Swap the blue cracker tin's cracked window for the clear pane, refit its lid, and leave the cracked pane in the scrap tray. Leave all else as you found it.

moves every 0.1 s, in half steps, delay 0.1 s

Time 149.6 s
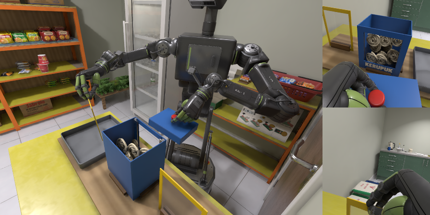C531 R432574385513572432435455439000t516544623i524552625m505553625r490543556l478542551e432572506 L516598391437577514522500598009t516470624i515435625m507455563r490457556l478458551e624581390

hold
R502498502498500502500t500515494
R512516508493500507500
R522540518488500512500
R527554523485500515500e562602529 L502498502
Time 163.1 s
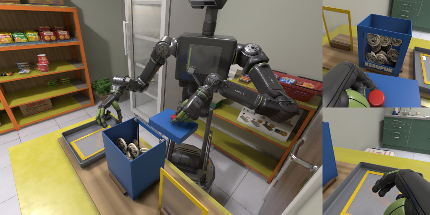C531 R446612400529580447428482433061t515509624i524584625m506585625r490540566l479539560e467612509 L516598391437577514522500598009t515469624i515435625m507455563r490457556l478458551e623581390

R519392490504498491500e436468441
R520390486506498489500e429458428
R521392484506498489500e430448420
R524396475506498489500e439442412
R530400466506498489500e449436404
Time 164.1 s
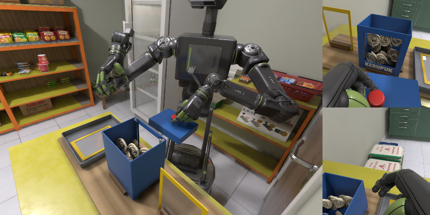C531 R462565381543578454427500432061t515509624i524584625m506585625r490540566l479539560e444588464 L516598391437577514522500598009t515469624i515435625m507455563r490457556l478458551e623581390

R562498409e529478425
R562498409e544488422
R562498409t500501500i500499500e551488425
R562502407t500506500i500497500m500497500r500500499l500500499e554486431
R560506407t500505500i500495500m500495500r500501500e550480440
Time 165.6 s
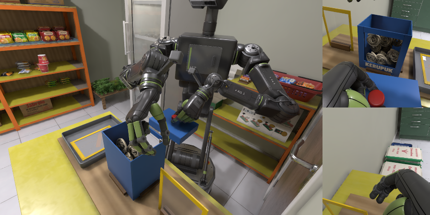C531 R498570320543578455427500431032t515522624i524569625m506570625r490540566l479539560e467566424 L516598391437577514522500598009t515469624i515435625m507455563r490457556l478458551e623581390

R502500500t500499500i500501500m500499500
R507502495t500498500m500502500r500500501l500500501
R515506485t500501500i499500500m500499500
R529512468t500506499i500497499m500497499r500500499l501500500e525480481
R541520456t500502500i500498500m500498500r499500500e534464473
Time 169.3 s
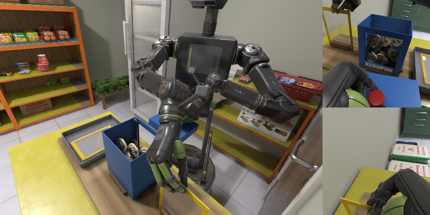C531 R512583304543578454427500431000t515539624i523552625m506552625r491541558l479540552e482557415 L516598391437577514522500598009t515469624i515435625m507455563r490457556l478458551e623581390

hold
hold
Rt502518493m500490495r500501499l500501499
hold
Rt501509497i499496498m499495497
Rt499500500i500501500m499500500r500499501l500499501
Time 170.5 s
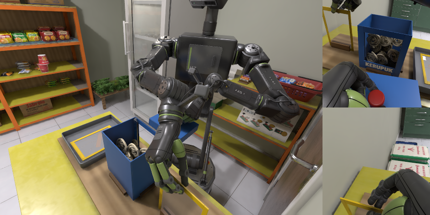C531 R511583304543578454427500431008t515535624i523558625m506558625r490541557l478541552e481557415 L516598391437577514522500598009t515469624i515435625m507455563r490457556l478458551e623581390

R501500504
R501504504r500500504l500500502
R501506504t500504500i501497500m500496500r500500504l500499505e500498500
R501502504e500496500
Rt500499500m500495500l500500503e502498500
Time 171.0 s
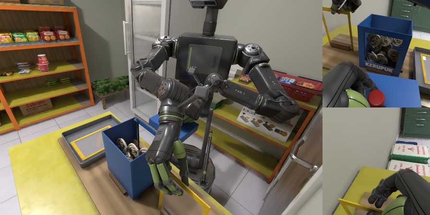C531 R511583304543578454427500431010t515534624i524559625m506559625r490540564l479539557e481557415 L516598391437577514522500598009t515469624i515435625m507455563r490457556l478458551e623581390

Ri500497501m500495500
Ri500497501m500495500
Ri499495500m500496500
Rt500503499i499498499m500499499
Rt501510497i499496498m500497498r500501498l500500499
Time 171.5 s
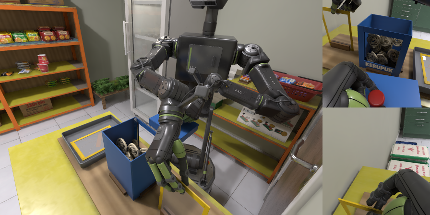C531 R511583304543578454427500431004t515534624i524554626m506552625r490540566l479539559e481556415 L516598391437577514522500598009t515469624i515435625m507455563r490457556l478458551e623581390

Rt502517495i499494497m499494496r500500497l500500497
Rt502520493i498493497m499492496r500500497
Rr500500497l501501498
Rr500500497l501501498
Rt502517494i499493497r500500497l500501498
R501494504r500500497l500500498
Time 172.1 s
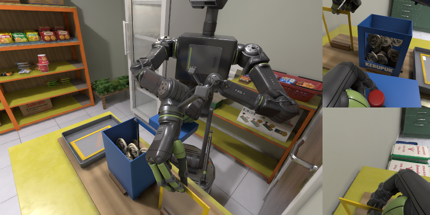C531 R511583304543578454427500431000t515538623i522551624m506551624r490540562l479540555e481556415 L516598391437577514522500598009t515469624i515435625m507455563r490457556l478458551e623581390

R501480504r500500497l500500498
R500454502t501514495i498494498m500493496l500500498
R501426504t501511496i499496498m500494497r500501498l500501498
R500406508t501512496i499495498
R500392510t501514495i499494497m499493496l500501499
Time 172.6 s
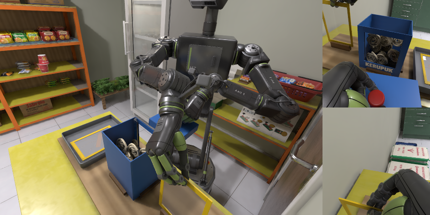C531 R511575304543578454427500431000t515538624i523551625m507551625r491540558l479541552e481552415 L516598391437577514522500598009t515469624i515435625m507455563r490457556l478458551e623581390

R497388515t501516494i498492497m499492496r499501499 Lt502483495i502513497
R492392524t501517494
R488392533i498492497m499491496r499501499
R487394541m499491495r500502499
R482408554500498502500e472464515
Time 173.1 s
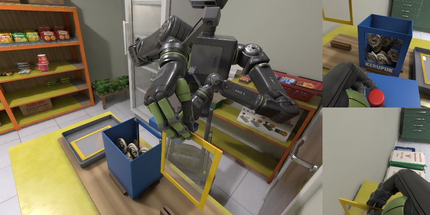C531 R510546309543578454427500432000t515538624i523551625m506551625r490542556l478542551e480536415 L516598391437577514522500598009t515468624i515434625m507455563r490457556l478458551e623581390

R472424568501498504500e457478520
R463450582503498506500
R454476592504498509500
R449496597502498512500
R449510599504498509500
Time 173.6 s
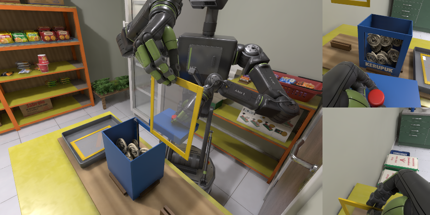C531 R501529328540580456428497431000t515538624i524551625m507551625r490543556l478542551e465531423 L516598391437577514522500598009t515468624i515434625m507455563r490457556l478458551e623581390

R452516592503498507500
R455522586503498506500
R464522568
R476516545
R490508522
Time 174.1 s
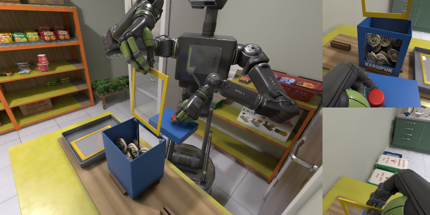C531 R488533351535583457429494430000t515538624i524551625m507551625r490543556l478542551e446537438 L516598391437577514522500598009t515468624i515434625m507455563r490457556l478458551e623581390

R500504508
hold
hold
hold
hold
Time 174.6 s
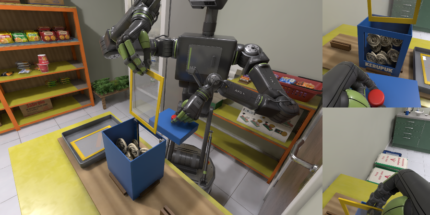C531 R487535354535583458429494430000t515538624i524551625m507551625r490543556l478542551e444538440 L516598391437577514522500598009t515468624i515434625m507455563r490457556l478458551e623581390

Lt502485495i503515496
hold
R504498501t502518493
hold
hold
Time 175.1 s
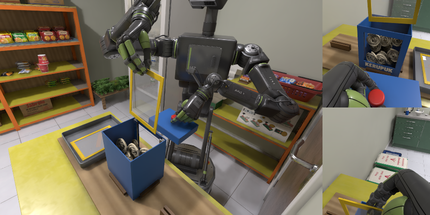C531 R487535354535583458429494430000t515538624i524551625m507551625r490543556l478542551e444538440 L516598391437577514522500598009t515468624i516434625m507455563r490457556l478458551e623581390

hold
R501504504502496500500
R499512506502492500500
R501516506
R505516507
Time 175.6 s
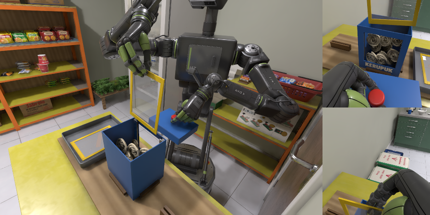C531 R487537354537584460431495427000t516538624i524551625m507551625r490543556l478542551e443539441 L516598391437577514522500598009t515468624i516434625m507455563r490457556l478458551e623581390

R514510512502500500500
R519504513
R521498504500502500500
R521498492
R522496486500504500500
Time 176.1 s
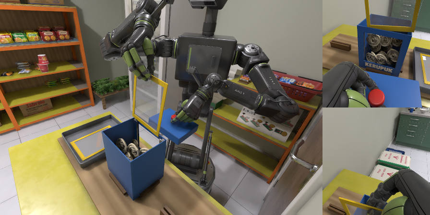C531 R490540356537584460431496428000t516538624i524551625m507551625r490543556l478542551e443540441 L516598391437577514522500598009t515468624i516434625m507455563r490457556l478458551e623581390

R520498488498508498500
R510500500495512497500
R498504511493512495500
R490508514493506493500 Lt503486495
R486510513495500493500e483528517
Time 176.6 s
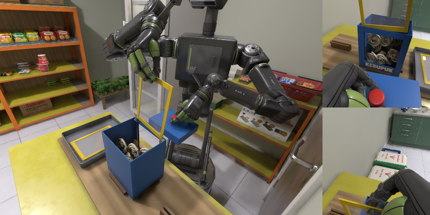C531 R493540353536582455426495433000t515538624i524551625m507551625r490543556l478542551e445540438 L516598391437577514522500598009t515468624i516434625m507455563r490457556l478458551e623581390

R484512511495498493500
R486510511495496495500
R493506507
hold
R503496504
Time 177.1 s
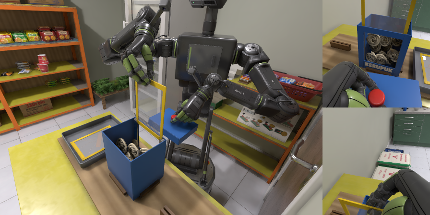C531 R489543356541578452426497432000t515538624i524551625m507551625r490543556l478542551e441546443 L516598391437577514522500598009t516469623i516435625m507455563r490457556l478458551e623581390

hold
hold
hold
R502508502
R502522502
R502544502
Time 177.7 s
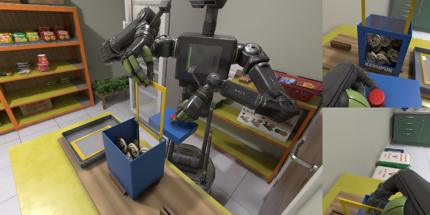C531 R489545356540578452426496432000t515538624i524551625m507551625r490543556l478542551e441546443 L516598391437577514522500598009t516469623i516435625m507455563r490457556l478458551e623580390

R502564502
R500578502498500500500
R500586502
R500586502
R500584502
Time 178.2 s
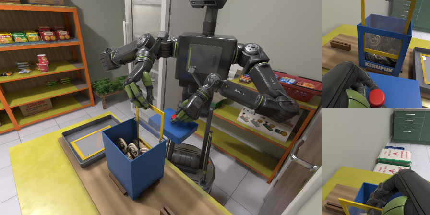C531 R489565356540578452427496432000t516538624i524551625m507551625r490543556l478542551e439556448 L516598391437577514522500598009t516469623i516435625m507455563r490457556l478458551e623580390

R503568504
R503552504
R502534502
R502522502t502513495i498494497m499494497
R502508502t500505499i499498499m500498499
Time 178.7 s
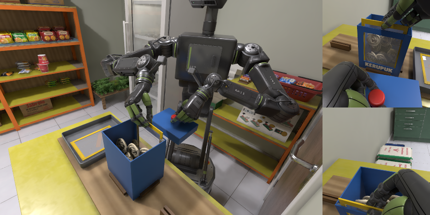C531 R489581356540578451427496432000t515538624i524551625m507551625r490543556l478542551e438564452 L516598391437577514522500598009t516469623i516435625m507455563r490457556l478458551e623580390

Rt500499500i500501500m500501500
Rt500497500i500503500m500503500
Rt500495500i500505500m500505500
Rt500491500i500510500m500511500r500498504l500498504
Rt500495500l500499503
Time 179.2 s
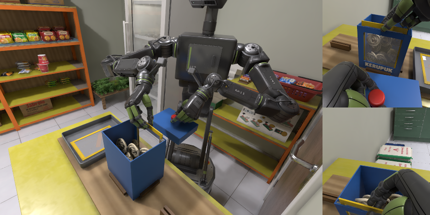C531 R489582356540578451427496432007t515533624i523556625m507555625r490543556l478542551e438565453 L516598391437577514522500598009t516469623i516435625m507455563r490457556l478458551e623580390

Rt500499500r500498506l500498505
Rt500501500r500500504l500500503
Rm499500500r500500504l500500503
hold
Rr500500502l501500502
Rr500500502
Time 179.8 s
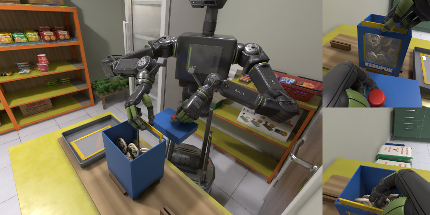C531 R489582356540578451427496432018t515530624i524563625m506563625r490541565l478540558e438565452 L516598391437577514522500598009t516469623i516435625m507455563r490457556l478458551e623580390

R500496502t500499500i500502500m500502500
R499486504r500499501l500499501
R496472509t500496500i500505500m500505500 L502496502
R490454520 L502486500
R482440536502500500500t500494500i500505500m500505500 L500472500
R475440560 L496448499t503486496i501515495
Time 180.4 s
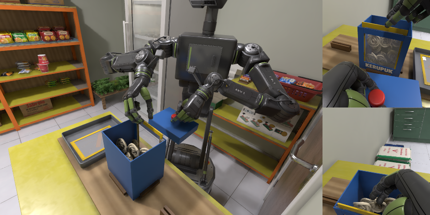C531 R487575359540578452426496432027t515526624i524568625m506568625r490540566l478539559e437562454 L516596390437577514521500598009t516469623i516435625m507455563r490457556l478458551e623580390

R468448579504498501500t500494500i500505500m500505500 L493426495
R464450588t500496500 L493410493e474446472
R464452590504500501500t500495500i500505500m500505500 L492402491e472438473
R464452590506500501500 L491398485e471434477
R466452588t500495500i500505500m500504500 L486402480
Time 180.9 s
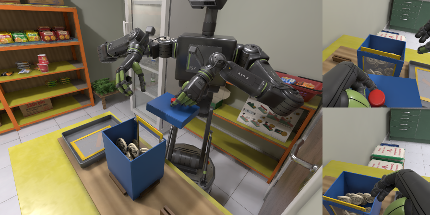C531 R477561381540579454426498432041t515519624i524575625m506575625r490540566l478539559e429553471 L513574388437577514522500598009t517469624i515436625m507455563r490457556l478458551e617569384

R468454581504498501500 L480416467498502500500
R472460570t500497500m500503500 L471434453
R481470550504498499500 L461458434498504502500
R490482532 L453482421499506504500t500485495
R497490515 L452500415497504505500
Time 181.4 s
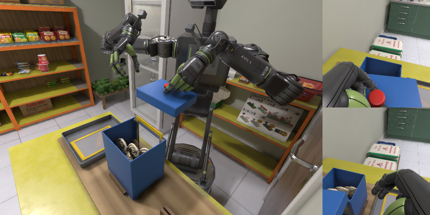C531 R469551399540581457427500431050t515515624i524579625m506579625r490540566l478539559e426546492 L505557375437576515525501597009t518469624i515436625m507455563r490457556l478458551e609556381

L451510414497504505500e468500502
L450518418496504503500e462498503
L449522422496504503500e456502506
L451528434e453506509
L456534449e453508511
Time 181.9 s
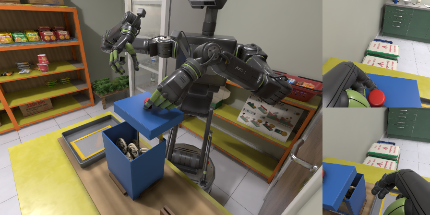C531 R468550400541581457427500431050t515515624i524579625m506580625r490540566l478539559e426545494 L490561352436575517529503596009t516469624i515435625m507455563r490457556l478458551e599556382

L467530465e461506509
L482520481
L494510491
hold
hold
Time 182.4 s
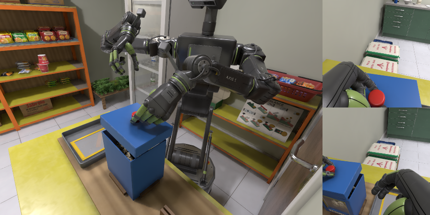C531 R468550400541581457427500431050t515515624i524579625m506580625r490540566l478539559e426545494 L483567345436575517529503596009t516469624i515435625m507455563r490457556l478458551e591557383

R502498502
hold
L502506502499504504500
L504514501497508507500
L504514501497508505500
L502508502t500485496
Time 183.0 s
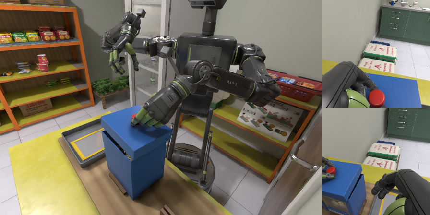C531 R468550400541581457427500431050t515515624i524579625m506580625r490540566l478539559e426545494 L483569345434573518532506595009t516469624i515435625m507455563r490457556l478458551e592559384

L498504500500500500500
L492500501
L490500502
L492500501
L496502501500500498500
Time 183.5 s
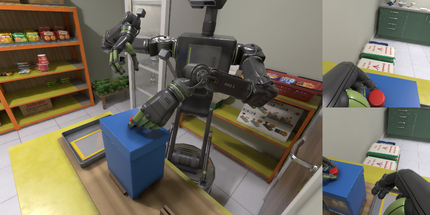C531 R468550401541581457427500431050t515515624i524579625m506580625r490540566l478539559e426545494 L481571345435573518533506594009t515469624i515436625m507455563r490457556l478458551e591560384

L496502501501500494500
L494502501500500492500
L494500501498500490500
L496502501500500490500
L498502500501500494500
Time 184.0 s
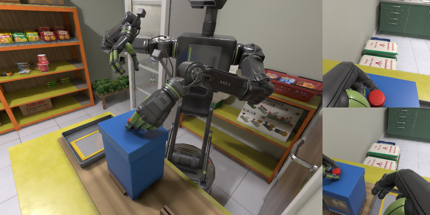C531 R468550400541581457427500431050t515515624i524579625m506580625r490540566l478539559e426545494 L479572345440578519533503594009t516470624i515436625m507455563r490457556l478458551e587558385

L504502501499500496500
L511502502499500496500
hold
hold
hold
L506504501
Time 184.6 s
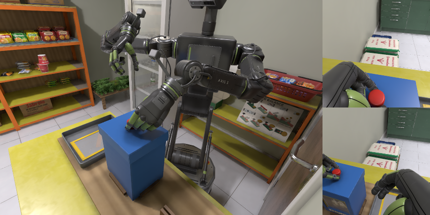C531 R468550401541581457427500431050t515515624i524579625m506580625r490540566l478539559e426545494 L479573345443580519533502594009t516469624i515436625m507455563r490457556l478458551e585556385

L506506501
L506506501
hold
hold
L506510501
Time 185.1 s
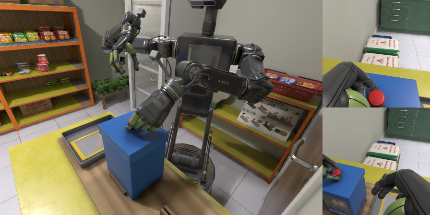C531 R468550401541581457427500431050t515515624i524579625m506580625r490540566l478539559e426545494 L480573345442580519533502594009t516469624i515436625m507455563r490457556l478458551e586557385

L506518501
L504520501
L504518501
L504514501
hold
